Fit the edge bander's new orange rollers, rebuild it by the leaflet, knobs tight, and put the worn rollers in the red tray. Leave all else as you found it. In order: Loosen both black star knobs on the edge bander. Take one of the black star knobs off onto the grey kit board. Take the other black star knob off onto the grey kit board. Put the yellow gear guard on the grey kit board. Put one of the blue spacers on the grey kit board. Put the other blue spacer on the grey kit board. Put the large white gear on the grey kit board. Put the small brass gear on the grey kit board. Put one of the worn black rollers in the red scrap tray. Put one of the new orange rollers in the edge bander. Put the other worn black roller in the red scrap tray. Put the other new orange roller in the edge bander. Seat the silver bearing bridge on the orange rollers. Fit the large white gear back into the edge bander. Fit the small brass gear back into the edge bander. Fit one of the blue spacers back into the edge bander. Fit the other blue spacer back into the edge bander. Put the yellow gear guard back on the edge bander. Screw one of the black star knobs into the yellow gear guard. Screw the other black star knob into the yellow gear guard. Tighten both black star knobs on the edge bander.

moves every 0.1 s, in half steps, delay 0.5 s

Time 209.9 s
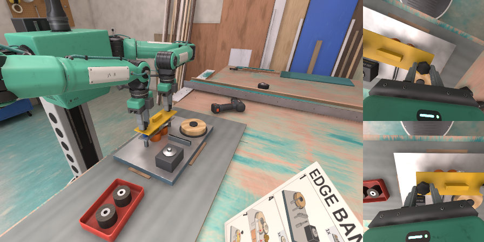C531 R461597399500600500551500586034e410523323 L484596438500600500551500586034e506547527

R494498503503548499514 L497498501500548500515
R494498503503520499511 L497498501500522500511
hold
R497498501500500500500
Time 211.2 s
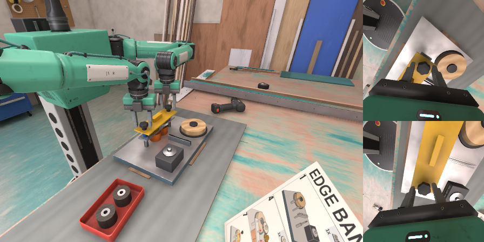C531 R460597399499600501600501495045e409520323 L484596438500600500600500494045e506547527

R497498501498378499500 L498498499500378500500
R497500501498378499500e501512498 L497498501500378500500e499500502
R497500501500378500500 L497498501500378500500
R497498501500380500500e501510498 L497498501500380500500
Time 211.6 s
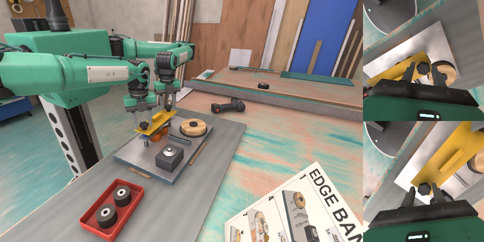C531 R460597399500600501582500557045e409523323 L484596438500600500582500557045e506548527

R498498499500380500500 L497500501500380500500
R498498499500378500500e499508497 L498500499500380500500
R498500499500378500500 L497498501500378500500
R499498502501380498500e500508500 L497496501500378500500e499498497
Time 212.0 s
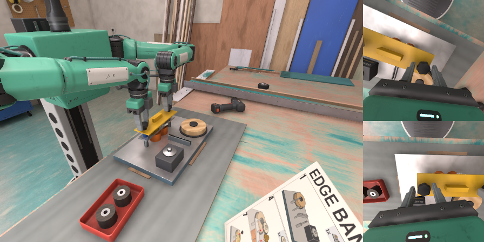C531 R460597399500600500507500600045e409525322 L484596438499600500508500600045e506548527

R499498502501378498500 L497498501501378498500
R497498501499378497500e502506501 L500498500501380498500
R498500499498380499500 L498498499500380500500
R497498501500380500500 L497498501500378500500
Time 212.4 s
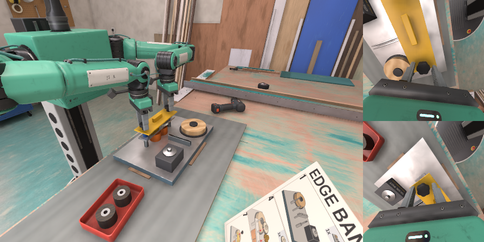C531 R460597399499600501428499570045e409527322 L484596438499600500429500570045e506550527

R497498501500378500500e502508501 L497500501500378500500
R498498499501378498500 L498498499500378500500
R497498501501378498500 L498498499500378500500
R496500500500378500500e500506500 L497498501500378500500e499500497
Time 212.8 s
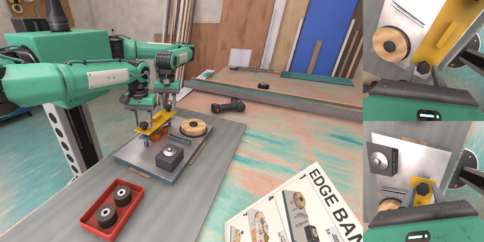C531 R460597399500600501401500489045e409528322 L484596438500600500401500490045e506549527

R498500499498380499500 L497498501500380500500
R500498500501380498500 L497498501500380500500
R497498501501386498500e500506500 L497500501500386500500
R497498501500414500500 L498498499500414500500
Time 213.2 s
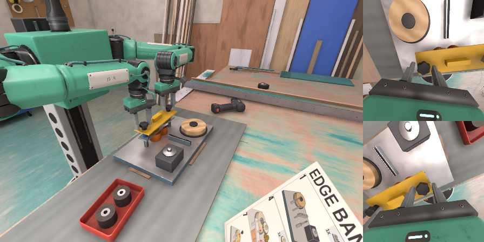C531 R460597399500600501445501417045e409531321 L484596438499600500445500417045e506551527

R497498501500450500460 L498498499500450500460
R497500501500480500460 L499498502502480501460
R498498499500494500460 L499498502502494501465
hold
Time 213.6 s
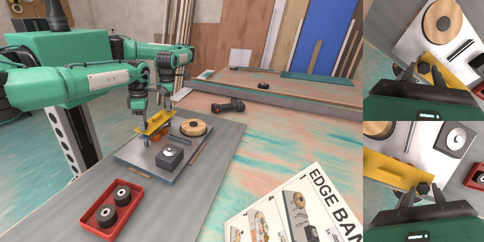C531 R460597399500600501528501404045e409531321 L484596438499600500528500404045e506552527

hold
hold
R497500501500500500465
hold
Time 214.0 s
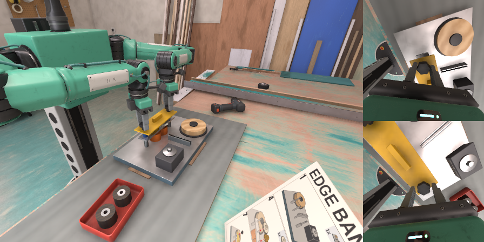C531 R460597399499600501557501418045e409531321 L484596438499600500557500418034e506552527

hold
hold
R497500501500550500500 L499498502501550498500
R497500501500598500500e500498500 L499500502501598498500
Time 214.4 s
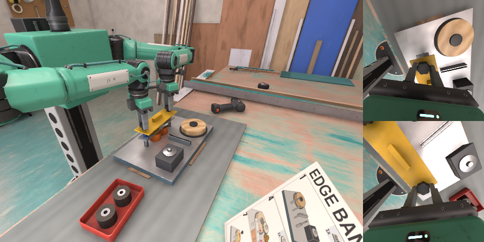C531 R460597399499600501558501418034e409531321 L484596438499600500558500418034e506552527

R497500501500620500500 L499500502500620500500
R497500501500622500500 L499500502500622500500
R498500499500622500500e502494501 L499500502500624500500e502490497
R498500499500622500500 L499500502498624499500
R498500496500622500500 L499500502498624499500
R498500496499622502500e500496500 L499500502500624500500
